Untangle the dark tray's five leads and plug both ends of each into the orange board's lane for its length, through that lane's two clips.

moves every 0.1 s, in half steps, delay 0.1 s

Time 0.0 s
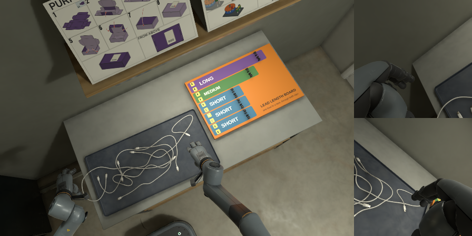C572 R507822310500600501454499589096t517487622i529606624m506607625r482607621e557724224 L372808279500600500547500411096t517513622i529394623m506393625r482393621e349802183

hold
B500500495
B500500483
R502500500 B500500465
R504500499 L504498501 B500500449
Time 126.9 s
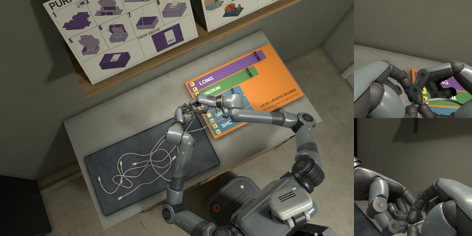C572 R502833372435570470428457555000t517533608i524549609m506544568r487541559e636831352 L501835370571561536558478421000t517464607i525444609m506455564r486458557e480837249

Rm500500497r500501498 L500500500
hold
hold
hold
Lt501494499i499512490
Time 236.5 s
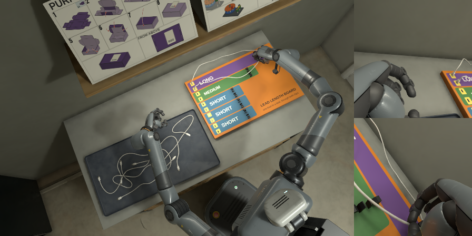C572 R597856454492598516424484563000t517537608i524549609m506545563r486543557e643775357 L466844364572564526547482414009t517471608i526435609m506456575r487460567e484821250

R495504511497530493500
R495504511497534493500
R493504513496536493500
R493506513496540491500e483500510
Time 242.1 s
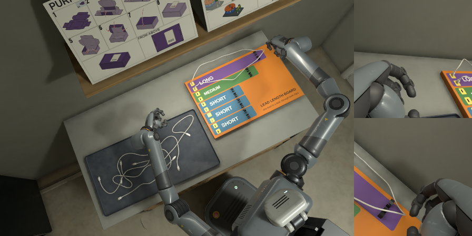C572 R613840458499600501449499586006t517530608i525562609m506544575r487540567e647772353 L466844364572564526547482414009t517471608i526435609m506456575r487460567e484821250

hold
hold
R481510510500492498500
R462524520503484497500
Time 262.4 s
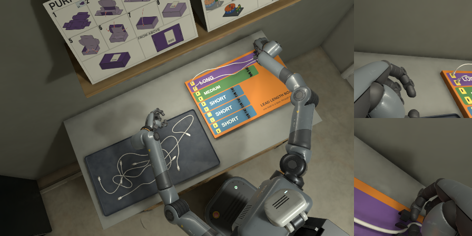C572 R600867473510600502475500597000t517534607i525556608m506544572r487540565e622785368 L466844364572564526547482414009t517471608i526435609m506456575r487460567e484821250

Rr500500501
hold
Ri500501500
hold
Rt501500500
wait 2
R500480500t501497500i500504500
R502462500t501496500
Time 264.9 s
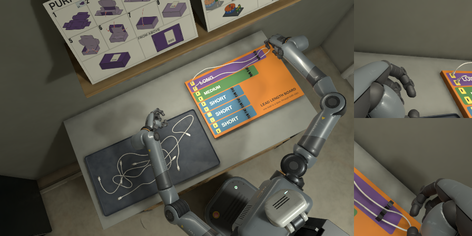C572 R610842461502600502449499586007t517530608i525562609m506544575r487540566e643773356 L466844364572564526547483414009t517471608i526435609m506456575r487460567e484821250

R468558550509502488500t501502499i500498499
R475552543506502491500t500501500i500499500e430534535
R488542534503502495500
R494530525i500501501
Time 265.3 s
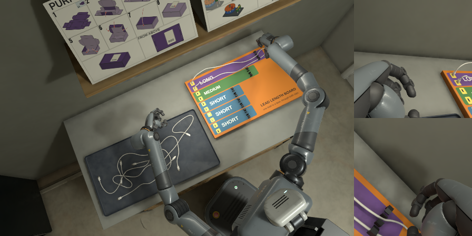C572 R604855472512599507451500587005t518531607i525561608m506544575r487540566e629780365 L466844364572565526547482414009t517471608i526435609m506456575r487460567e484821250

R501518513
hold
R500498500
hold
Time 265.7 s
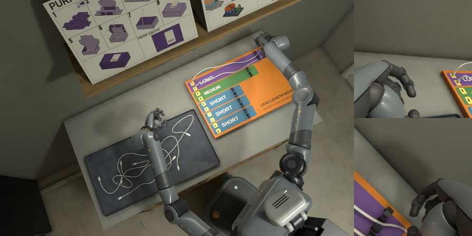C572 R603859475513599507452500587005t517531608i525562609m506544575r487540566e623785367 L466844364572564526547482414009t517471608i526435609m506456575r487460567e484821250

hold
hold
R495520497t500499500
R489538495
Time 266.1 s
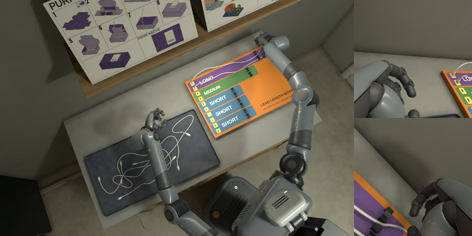C572 R603859475513599507452500587005t517531608i525562609m506544575r487540566e623785367 L466844364572564526547482414009t517471608i526435609m506456575r487460567e484821250

R490540498
R496530499
R498516500
hold
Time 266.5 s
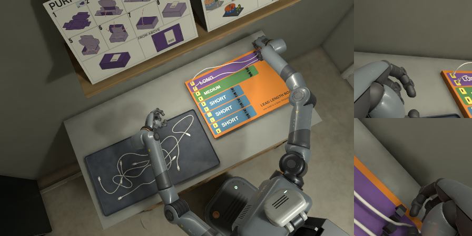C572 R601867475513599507452500587006t517530608i525562609m506544575r487540566e621789368 L466844364572564526547482414009t517471608i526435609m506456575r487460567e484821250

Ri500501500
hold
Rt500503500i500498500
Rt500505500i500496501
hold
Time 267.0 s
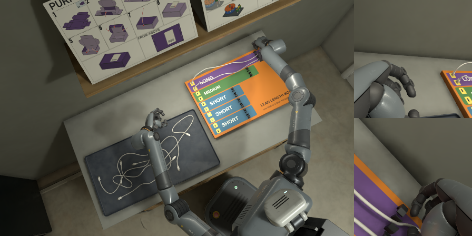C572 R601867475513599508452500588006t517530608i525562608m506544575r487540566e621789368 L466844364572564526547482414009t517471608i526435609m506456575r487460567e484821250

R500504498t500504500i499495500
R502504499i499495500
Rt500503500i499495500
Rt500503500i499495500
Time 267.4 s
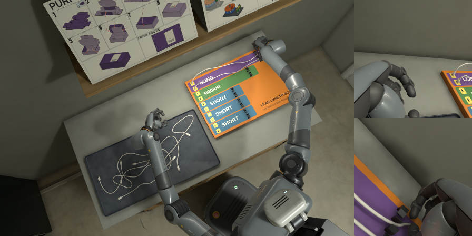C572 R601867475513599508452499588000t517535608i525558609m506544575r487540566e621789368 L466844364572564526547482414009t517471608i526435609m506456575r487460567e484821250

Rt500504500i499495500
Rt500504500i499495500
R502502499t500505499i499495499
Ri499495499
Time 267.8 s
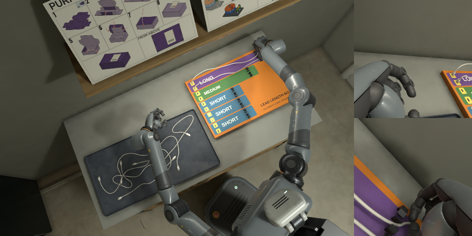C572 R601867475513599508452499587000t517538608i524552609m506544575r487540566e621789368 L466844364572564526547482414009t517471608i526435609m506456575r487460567e484821250

R502504500t500503499
Rt501503498i500496498
Rt501507496i499494496m500500497r500500497
R502504499t501509495i499492495
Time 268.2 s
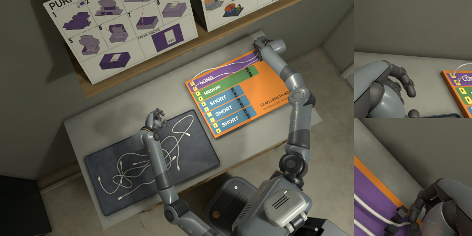C572 R601867475513599508452499587000t517538609i524551610m506544575r487540566e621789368 L466844364572564526547482414009t517471608i526435609m506456575r487460567e484821250

Rm500500497r500500497
Rm500500497r500500497
Rm500500497r500500497
Rm500500497r500500497
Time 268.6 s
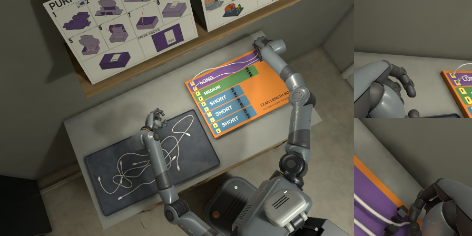C572 R601867475513599508452499587000t517539608i524551610m506544570r487540562e621789368 L466844364572564526547482414009t517471608i526435609m506456575r487460567e484821250

R500498500m500500497r500500497
R503486497m500500497
R508474494502500499500m500500497r500501497
R508468494t501508496i499494496m500500497
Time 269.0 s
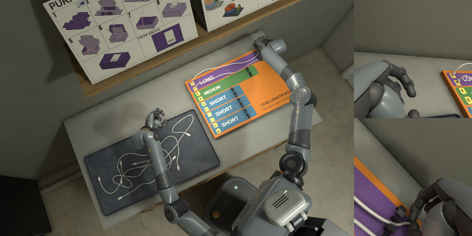C572 R602865474513599507452500587000t517538608i524551610m506544567r487540559e622788368 L466844364572564526547482414009t517471608i526435609m506456575r487460567e484821250

R505472495t501505497i500496497
R502484499m500501499r500501500
Rm500501501r500501501
R500500500m500500502
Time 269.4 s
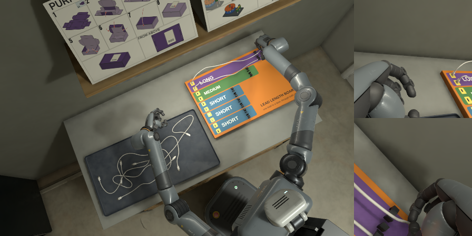C572 R602860474513599508452499587000t517538608i524551609m506544564r487542557e625784366 L466844364572564526547482414009t517471608i526435609m506456575r487460567e484821250

Rr500500501
Rr500500501
hold
hold
hold
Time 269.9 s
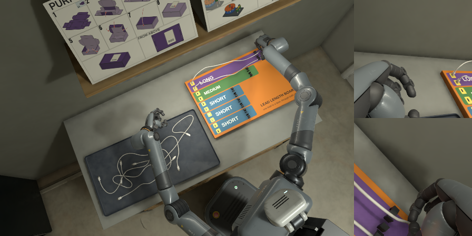C572 R602860474513599508452499587000t517538608i524551609m506544566r487542559e626784366 L466844364572564526547482414009t517471608i526435609m506456575r487460567e484821250

R502500500497508505500
R504502501495518511500
R506504501494524515500
R508506502494526515500
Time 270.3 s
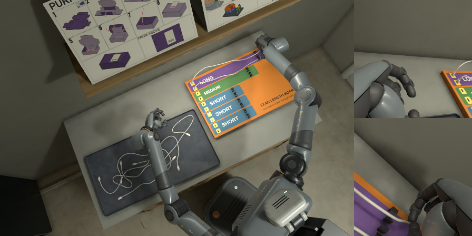C572 R603861474508600505459499591000t517538608i524551609m506544566r487542559e625784367 L466844364572564526547482414009t517471608i526435609m506456575r487460567e484821250

R506506501495524513500
R504504501496518509500
hold
hold
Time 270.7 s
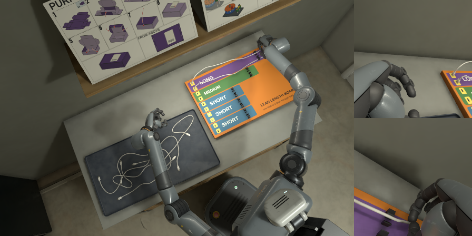C572 R604862474500600501474499597000t517538608i524551609m506544566r487542559e625785367 L466844364572564526547482414009t517471608i526435609m506456575r487460567e484821250

R500500498500500500500
hold
R498500501502500492500
R497502503504500484500
R495504503507500477500
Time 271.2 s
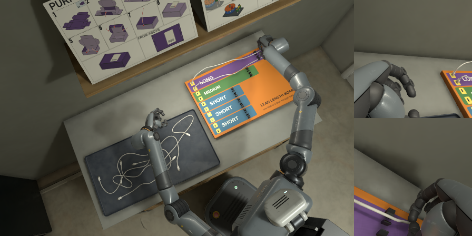C572 R604862474504600501474500597000t517538608i524551609m506544566r487542559e625784367 L466844364572564526547482414009t517471608i526435609m506456575r487460567e484821250

R495506503509500471500
R493512503509500471500
R496516501508500473500
R498516500505500479500
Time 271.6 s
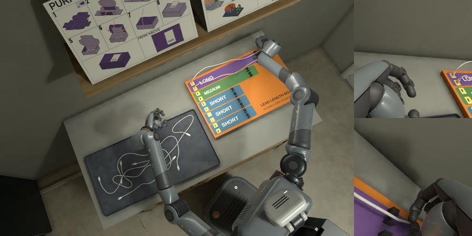C572 R603864475521597506475500597000t517538608i524551609m506544566r487542559e621783367 L466844364572564526547482414009t517471608i526435609m506456575r487460567e484821250

R499512498504500484500
R501506496
R503502497
R502502500e506508499
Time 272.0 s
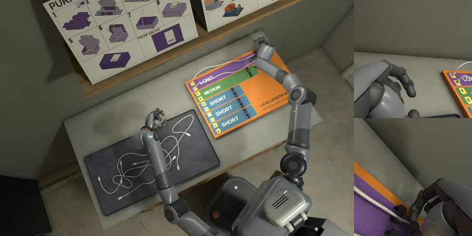C572 R603866474533594509474500597000t517538608i524551609m506544566r487542559e619784368 L466844364572564526547482414009t517471608i526435609m506456575r487460567e484821250

R499502504e504512499
R499502504500500498500
Rt501506497i500495497
Rm500500499r500500499
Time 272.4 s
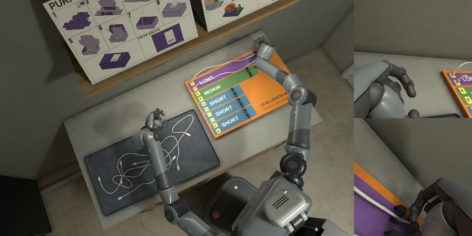C572 R603866475533594509475500597000t517538608i524551609m506544566r487542559e620786368 L466844364572564526547482414009t517471608i526435609m506456575r487460567e484821250

Rt501507497i500494497m500501498r500501498
Rt501508496i499493496
R497502503t501509496
R494502507m500500499
R492502508
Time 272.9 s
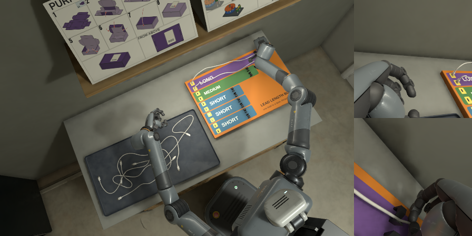C572 R603866475533594509475500597000t517538608i524551609m506545564r486543557e620786368 L466844364572564526547482414009t517471608i526435609m506456575r487460567e484821250

R492504508
Rt501505497i500497497m500499502r500499502
Rt500499499i500503499m500500506r500499505
Rt500495499i501508499m500499510r500497507
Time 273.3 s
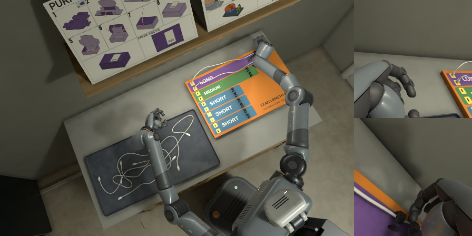C572 R602866476534594509475500597000t517538608i524551609m506544565r487542558e617787369 L466844364572564526547482414009t517471608i526435609m506456575r487460567e484821250

R500502502t500494500i501508500m500500509r500498507
Ri501509501r500499505
Rt500498500i501507502m500500502r500500503
hold
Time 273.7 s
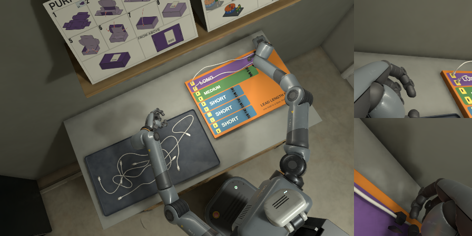C572 R602866477533594509474500597002t517533607i525559608m506544575r487540566e617788369 L466844364572564526547482414009t517471608i526435609m506456575r487460567e484821250

hold
hold
R500482500t500497500i500505501
R502462500500500502500i500505502
R507452496499498504500i500501500
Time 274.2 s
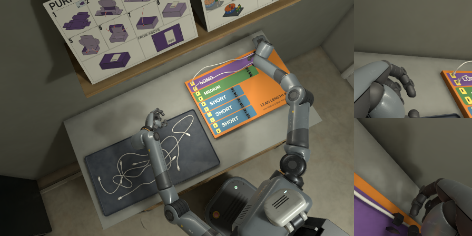C572 R601864477533594509474500597006t517532607i526564609m506544575r487540567e618787369 L466844364572564526547482414009t517471608i526435609m506456575r487460567e484821250

R511450486496494507500i500498500
R524446467492486517500
R535440449488478526500
R541436440486472532500
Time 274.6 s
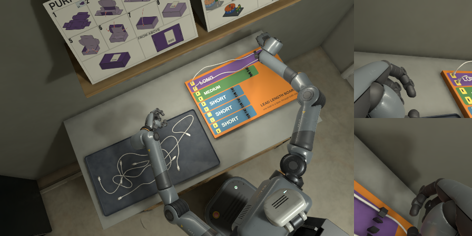C572 R605853472524597508467501594007t517530607i525563609m506544575r487540567e627780365 L466844364572564526547482414009t517471608i526435609m506456575r487460567e484821250

R541436440486472532500
R532448450488478526500
R518464465490484518500
R508482483493490511500
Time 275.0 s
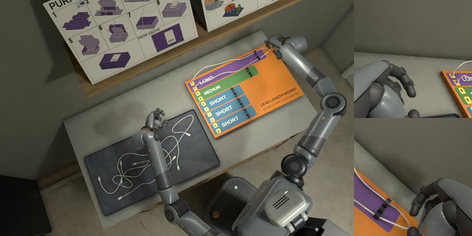C572 R612842461504600503452499588007t517530607i525563609m506544575r487540567e645773355 L466844364572564526547482414009t517471608i526435609m506456575r487460567e484821251

hold
R502500499
R500500498
L500498500
R500490500e500488500 L500490500e500488500
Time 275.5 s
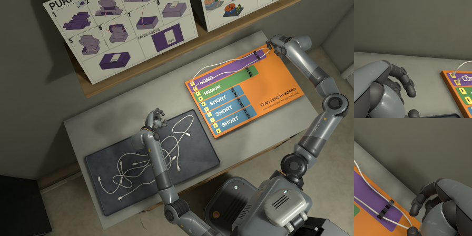C572 R613839459500600501448499585007t517530607i525563609m506544575r487540567e646772354 L466844364572564526547482414009t517471608i526435609m506456575r487460567e484821250

R500474500e500472500 L500474500e500472500
R500458500e500460500 L500458498e500460500
R500450498e502456499 L500450498e500456500
R500448498e502456499 L500450498e498456500
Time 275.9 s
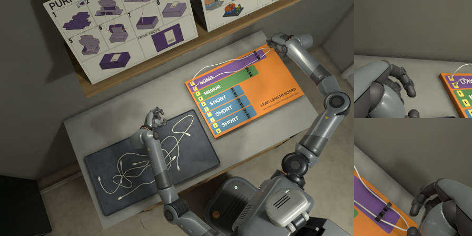C572 R612834459500600500448499585007t517530607i525563609m506544575r487540567e646767354 L466839364572564526547482414009t517471608i526435609m506456575r487460567e484816250

R500456500e500458498 L500456500e500458500
R500470500e498460501 L500470500e502462500
Re498476501 L500488500
hold
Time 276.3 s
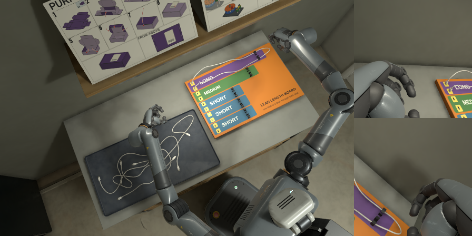C572 R613825459500600500448499585007t517530607i525563609m506544575r487540567e646758354 L466829364572565526547482414009t517471608i526435609m506456575r487460567e484807250

hold
hold
hold
R482498481499500504500t500497500i500503499 L486502474497500505500
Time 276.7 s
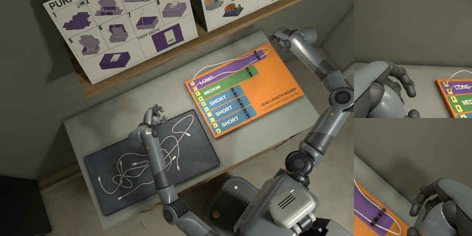C572 R613825459500600500448499585007t517530607i525563609m506544575r487540567e646757354 L466829364572564526547482414009t517471608i526435609m506456575r487460567e484806250

R460500462496498507500t500496500i500504499 L469506447495498513500
R440500443494496509500 L455512420491496519500
R426502429491494510500i500502500 L447516403489496522500
R418504423489494514500e523502481 L441518395488496524500
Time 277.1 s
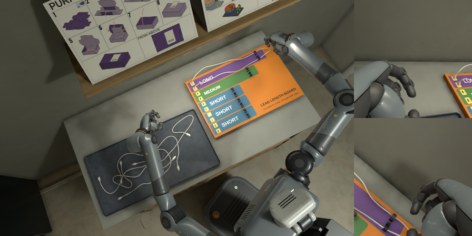C572 R605825451495600498447499585012t517527607i526566608m506544575r487540567e650756351 L460831354565572525550483415009t517471608i526435609m506456575r487460567e481810241

R414506420489494514500 L439520391488496526500
R410506419488494516500 L439520391485496527500
R413508418488494516500 L438520391485496527500
R411506417489494514500 L438520389487496528500
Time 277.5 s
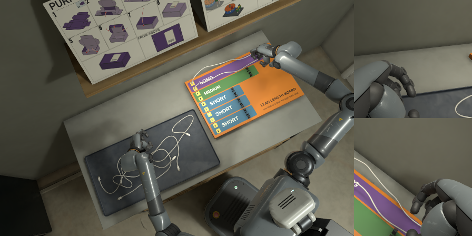C572 R585826434485598489443500582013t517526607i526567608m506544575r487540567e654756347 L446836330549585519557486419009t517471608i526435609m506456575r487460567e476814222

R411506417489494514500 L438520389488496526500e494494414
R411506417488494516500 L438520391486496525500
R413506418488494516500 L439522393486496525500
R413508418489494514500 L439522393485496527500
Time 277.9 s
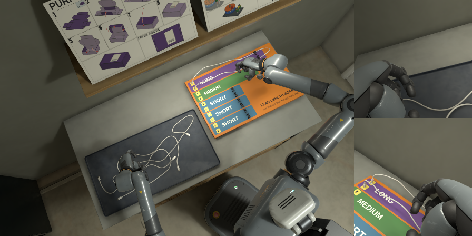C572 R565828416475595480439501580013t517526607i526567608m506544575r487540567e654756347 L431840305529595512562491422009t517471608i526435609m506456575r487460567e475813203

R412506420489494514500 L439522391487496528500
R419506425489494514500 L438522391487496528500
R427504433490496514500 L439522393486494525500
R445504448493496511500 L445524401486494525500
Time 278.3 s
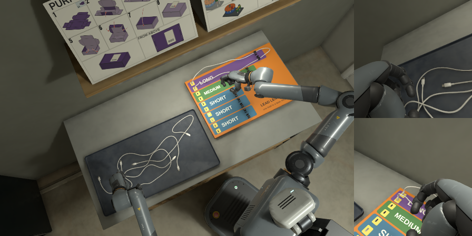C572 R547829400468590472436501577013t517526607i526567608m506544575r487540567e650756350 L419845284511599504565496424009t517471608i526435609m506456575r487460567e478811187

R463504465494498507500 L454530415488496524500
R482502481 L467542441492498517500
R495500495500500502500 L479554466
L491554486
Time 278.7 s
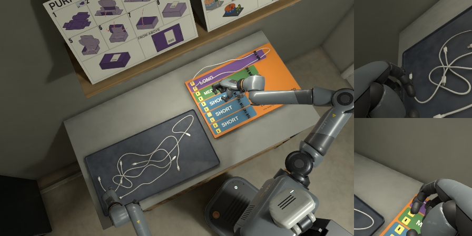C572 R536830390463587467434501575013t517526607i526567608m506544575r487540567e647757353 L406851264493600495568501427009t517471608i526435609m506456575r487460567e482810177

L499546498
L502528500
hold
hold
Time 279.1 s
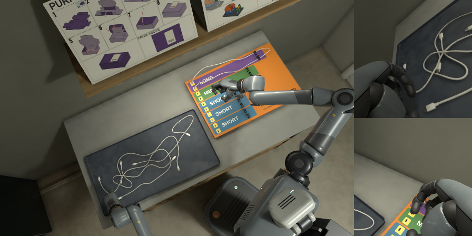C572 R536830390462586467434500575013t517526607i526567608m506544575r487540567e648757353 L405862261492599494568501427009t517471608i526435609m506456575r487460567e483814177

hold
L499516504503498495500
L498532508507498489500t500498499i500503499m500500499r500500499
L498536508507500489500t500501500i500501500m500499500r500500501
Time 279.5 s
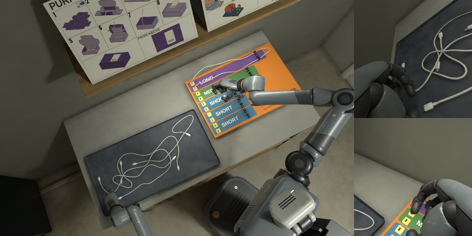C572 R536830390462586467434500575013t517526607i526567608m506544575r487540567e648757353 L405864261494600496569501427009t517471608i526435609m506456575r487460567e483814178

L499532504506500493500t500498499i500502499m500500499r500500499
R500500500 L500528502t500501500i500499500m500500501r500500501
L502524500500500498500
L500512500t500501501i500499501
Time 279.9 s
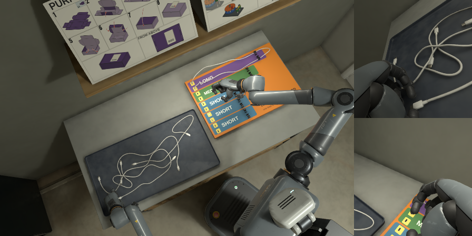C572 R536830390462586467434500575013t517526607i526567608m506544575r487540567e648757353 L405871262499600499569500428008t517471607i525437608m506456575r487460567e484817180

L500504500
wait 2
Lt500498500i500503500
Lt500495500i500505500
hold
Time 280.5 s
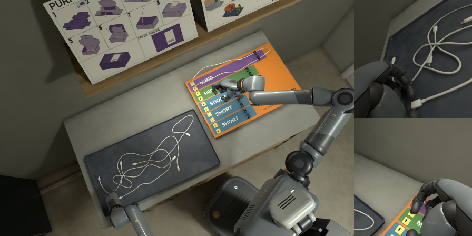C572 R536830390462586467434500575013t517526607i526567608m506544575r487540567e647757353 L405872262499600499569500428008t517471608i525437609m506456575r487460567e484817181

Li500505500
L500500500i500505500
Lt500499500i500505500
Lt500502500i500500499r500500499
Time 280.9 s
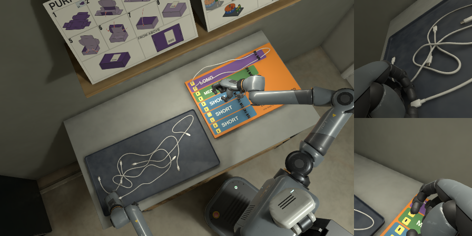C572 R536830390462586467434500575013t517526607i526567608m506544575r487540567e647757353 L405872262499600499569500427001t517466607i525443609m506456575r487460567e484817181

Lt501497498i500503498m500500498r500500498
Lt501493496i499506495m500500497r500500497
Lt501490495i499509495r500500497
L500500500m500500497r500500497
